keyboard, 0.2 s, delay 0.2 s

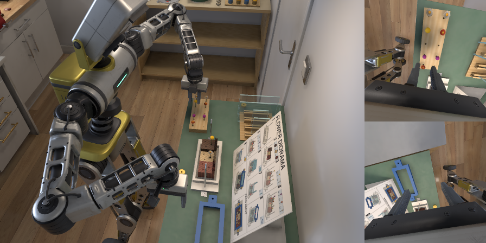R -60 831 491, 0 100 0, -99 0 16, 78. L 35 921 1060, 0 100 -1, 97 0 -24, 27. Base. Camera 1065, -2 71 71, 100 2 0

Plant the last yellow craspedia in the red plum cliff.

L> d2 f25 w28
